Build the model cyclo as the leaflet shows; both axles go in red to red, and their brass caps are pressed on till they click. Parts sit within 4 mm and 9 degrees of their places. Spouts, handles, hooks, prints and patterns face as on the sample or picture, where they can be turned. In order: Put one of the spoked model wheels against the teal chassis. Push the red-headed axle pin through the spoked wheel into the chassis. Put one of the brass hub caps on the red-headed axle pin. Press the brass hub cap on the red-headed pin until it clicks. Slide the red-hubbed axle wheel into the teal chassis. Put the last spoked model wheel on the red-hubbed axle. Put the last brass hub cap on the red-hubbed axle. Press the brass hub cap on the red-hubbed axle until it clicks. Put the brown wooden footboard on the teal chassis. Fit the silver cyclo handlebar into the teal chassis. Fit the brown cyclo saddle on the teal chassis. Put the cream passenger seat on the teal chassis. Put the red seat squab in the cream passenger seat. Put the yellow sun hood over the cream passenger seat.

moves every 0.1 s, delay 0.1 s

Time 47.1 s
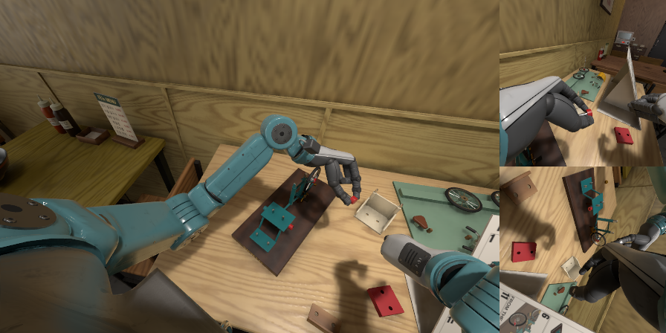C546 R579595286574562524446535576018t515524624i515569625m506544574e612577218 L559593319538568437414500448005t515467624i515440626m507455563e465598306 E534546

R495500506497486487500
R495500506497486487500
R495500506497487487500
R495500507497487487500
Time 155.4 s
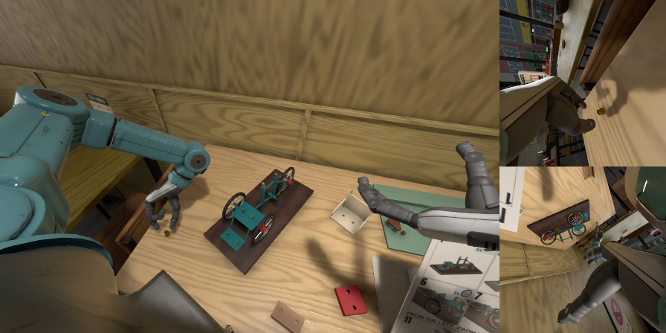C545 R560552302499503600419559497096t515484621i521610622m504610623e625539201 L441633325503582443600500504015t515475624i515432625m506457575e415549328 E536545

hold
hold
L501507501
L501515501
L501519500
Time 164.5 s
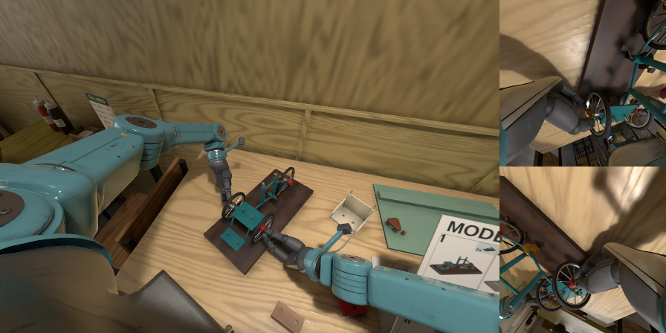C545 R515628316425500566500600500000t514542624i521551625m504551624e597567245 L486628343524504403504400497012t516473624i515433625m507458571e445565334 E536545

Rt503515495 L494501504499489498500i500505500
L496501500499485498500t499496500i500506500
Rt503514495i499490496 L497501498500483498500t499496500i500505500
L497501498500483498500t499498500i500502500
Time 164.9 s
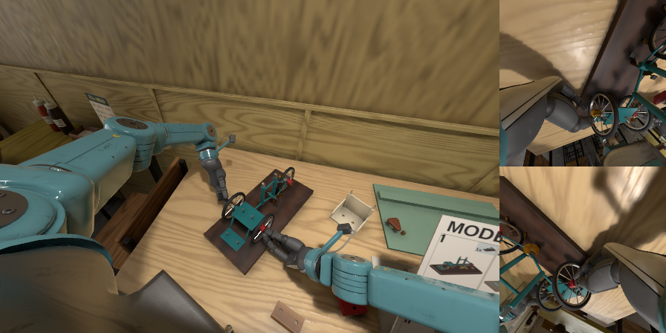C545 R515628316425500566500600500000t514544624i521550625m504550625e597567245 L483628345537502407503400499005t516468624i515439626m507457574e438565333 E536545

Rt502510496i499492497m500497499 L497500499499484498500t501496499i501505498m500500499
Rt501501499i499498499m501500500 L498500500499488499500t500499500i500501500m499500500e480494495
Rt501500499i499499499m500501500 L499500500499492500500t500498499i500503499
L500500499500496500500t501495499i501505499m500500498
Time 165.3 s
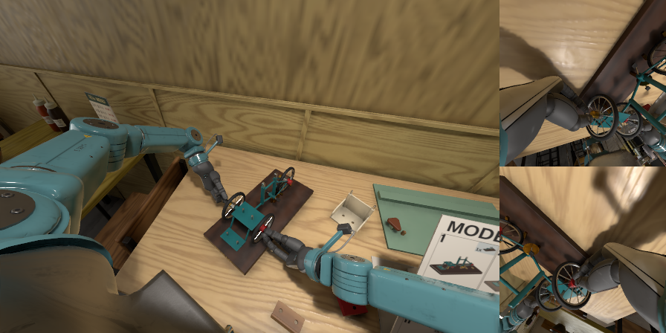C545 R515628316425500566500600500000t514544624i522550625m504550625e598566245 L483628345557500418500400500000t515464624i516444625m506457574e427563330 E536545

Rt501508497i499495498m500498499 Lt501491497i502510497m500500497
Rt502514495i499491497m500496498
Rt502515495i499490496m500495498 L500501501t499503502i499497502m500500502
Lt499501502i499499502
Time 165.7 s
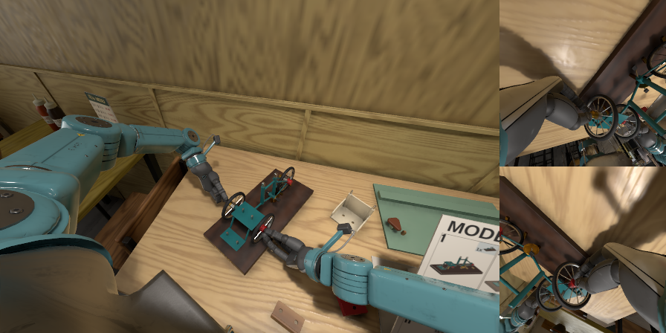C545 R515628316425500566500600500000t514544623i522551625m504551625e598566245 L483627344560500420500400500000t516460623i517449624m506457571e425562330 E536545

Rt503514495i498490496m501496498 Lt499500501i499501501
Lt500496500i500503500
Rt502510496i498493497m501497498 Lt500498499
Rt501501499i499499499m499500500 Lt501494498i501506498m500500499
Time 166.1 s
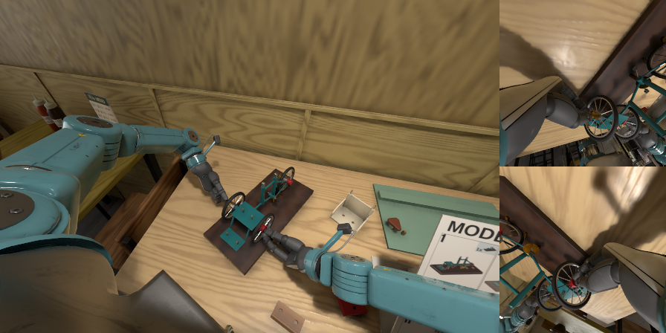C545 R515628316425500566500600500000t514545623i523550625m504550625e597566245 L483628345559500420500400500000t515461624i516447626m506457574e425562330 E536545

Rt501500499 Lt501490497i502511496m500500497
Ri499499500 Lt501492498i502509497
Lt500496499i500504499m500500497
Ri500499500m501500500 Lt500497499i500504499m500500497
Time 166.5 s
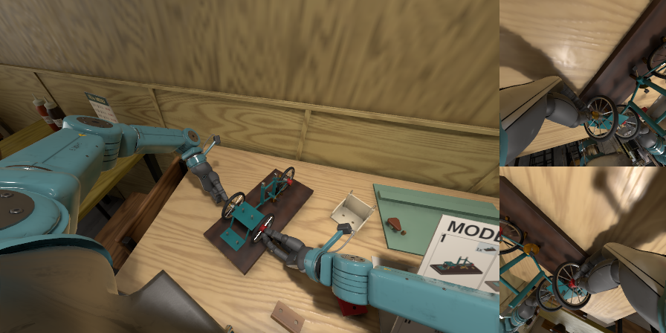C545 R515628316425500566500600500000t514543623i522550625m503551625e598566245 L483628345559500420500400500000t515459624i517449625m506456572e425562330 E536545

Lm500500497
Lm500500497
Rm500499500 Lm500500499
Li501503499
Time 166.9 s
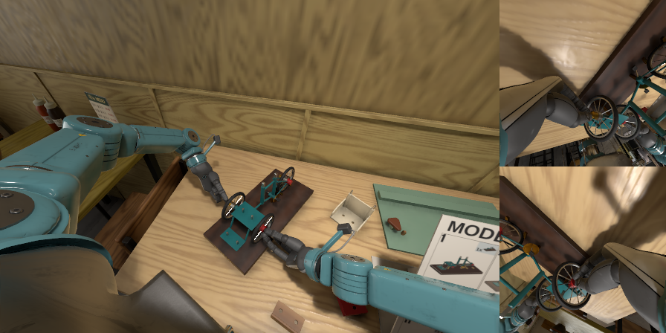C545 R515628316425500566500600500000t514543623i522550625m504551625e598566245 L483628345559500420500400500000t515460624i517449625m506456568e425562330 E536545

hold
hold
Lt500496499i500501500
Lt500497499m500500502
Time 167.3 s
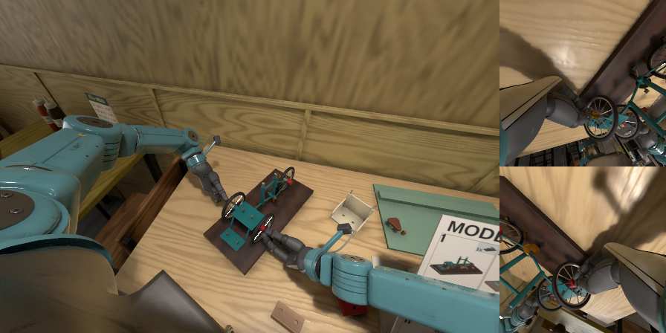C545 R515628316425500566500600500000t514543623i522550625m504551625e598566245 L483628345559500420500400500000t515461624i517450625m506456568e425562330 E536545

Lt500496498
Li501503499m500500501
Rt500502499 Lt501496499m500500499
L500500499
L501500498
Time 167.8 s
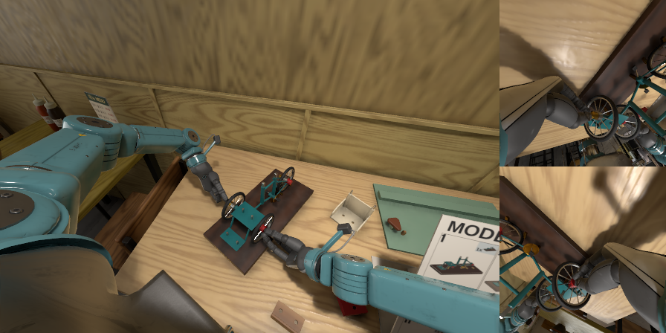C545 R515628316425500566500600500000t514543623i522550626m504551625e598566245 L483628345559500420500400500000t515460624i517449626m506456569e425562330 E536545

R499500501 L502501498
L502501498t500497499
R498500501 L503500498
R496499502 L503500498
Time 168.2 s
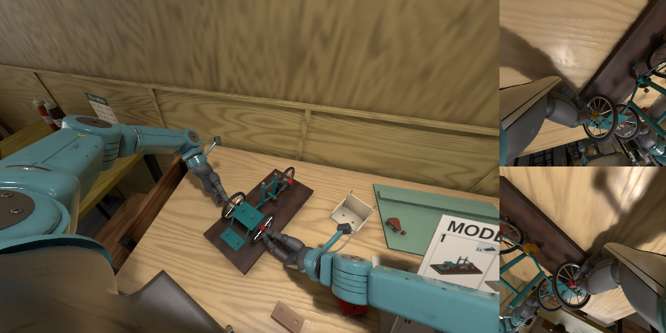C545 R515628316425500566500600500000t513542623i522550625m504550625e597566245 L484628344559500420500400500000t515460624i518448626m506456569e424562330 E536545

R495499503 L504499497499500499500t500495498i500505498
R493498504500499501500 L505499496t501490497i501509497m500500498
R492497504 L507499494499501499500t501489496i501511496m500500497
R490496505501499501500t502508497i499497498m501499499 L509499493
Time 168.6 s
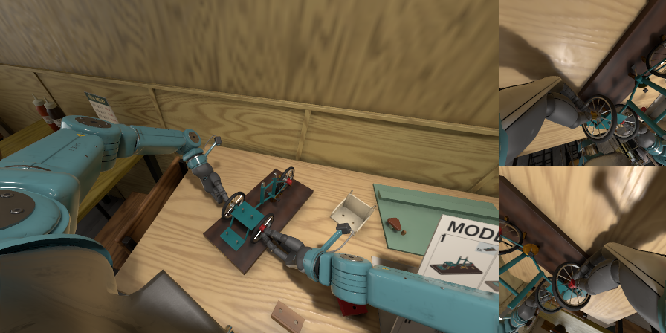C545 R515628317425500566500600500000t513542623i522549625m504550625e597566246 L484628344560500420500400500000t514460624i517449625m506456568e424562330 E536545

R489495506t502514495i499493497m501497498 L510499491t502493498i501507497m500499498
R487494507t503515495i499492496 L511499490
R486494507t503515495 L513499489499502498500
R485493507502498502500 L514498488t503492498i501508497m500500501
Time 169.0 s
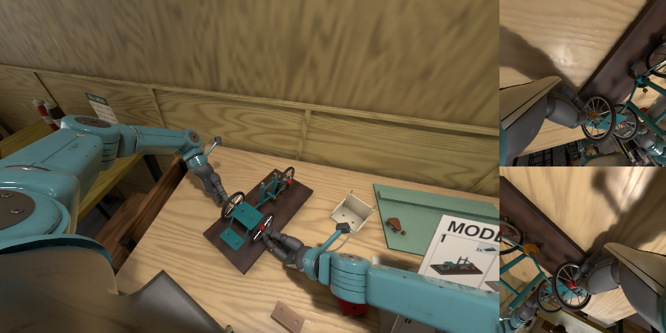C545 R515628317425501566500600500000t513543623i522549625m505550624e597566246 L485628343560500420500400500000t513460624i517449625m506456565e424562329 E536545

R485493508i497492497
L514499487t504491498i502510497
Lt504490497i502511496m500500499
L514499488t504489497i502512496
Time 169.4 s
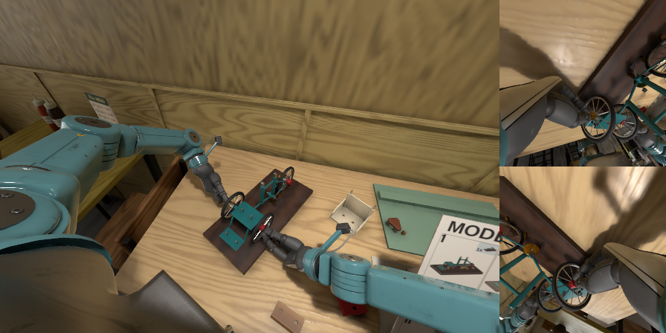C545 R515628317425500566500600500000t513544623i522549625m505550624e597566245 L485628343559500420500400500000t512459624i517449625m506456566e424562329 E536545

R486494506501498501500 L512499490
R489496505 L509499492499501499500t504488497m500499498
R492497503500499501500 L506500494
R495498501t504515495i499491496 L503500496500500500500
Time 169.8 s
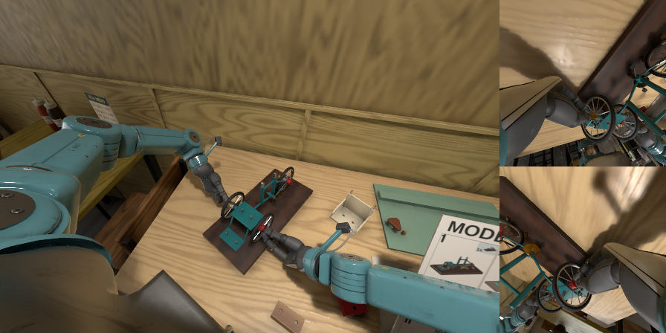C545 R515628317425500566500600500000t513544623i521549625m505550624e597566246 L485628343559500419500400500000t512459624i517450625m506455565e425563330 E536545

R498499500 L501500498
R500500499500500500500 L499500500t503494499i501504499
R504500497i498491496 L497500502t503494498m500501502
R506500495500500500500t503513495i498491496 L496500503t503494498m500501503
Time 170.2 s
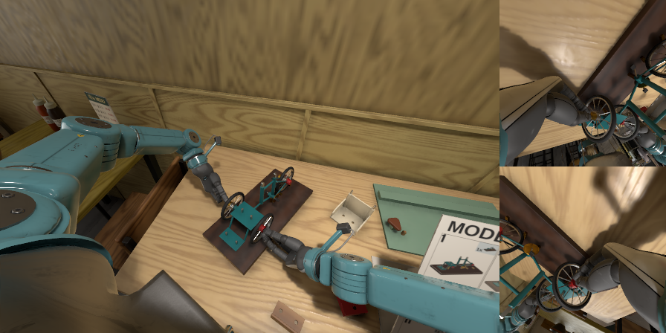C545 R515628316425500566500600500000t513545623i522549625m505551625e597566246 L484628344559500420500400500000t513459625i517450625m506455563e424563330 E536545

R505501496t503507497i499496497m500499498 Lt502499499i499500500m500501505
Rt503495500i500507501m500506500 Lt502507500i499491501m500500506
Rt502487501i500513501m500510500 Lt502513500i498485501m500500506
Rt502486502m500509501 Lt501512500i498483501m500500506
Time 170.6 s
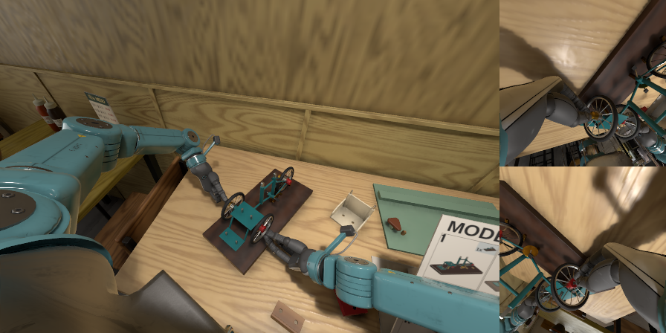C545 R516628315425500566500600500000t513545623i522552625m504553625e599566244 L483628344559500419500400500000t514461624i516448626m506456568e425563330 E536545

Ri500506499 Li498486500m500501504
Ri500502499 Lt500504500i500495499m500500502
hold
hold
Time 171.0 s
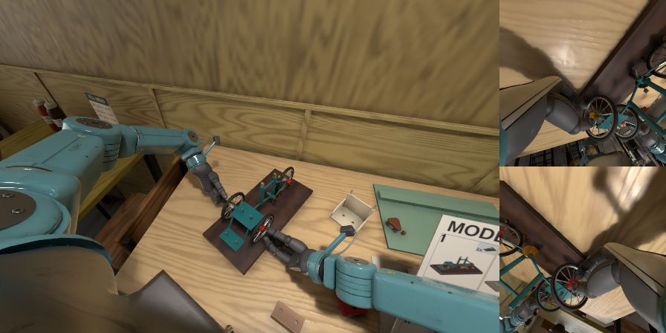C545 R516628315425500566500600500015t515532625i521562625m504562625e599566244 L483628344559500419500400500013t515472624i515432627m506456574e425563330 E536545

hold
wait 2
L503499497
L507499493
L508499493
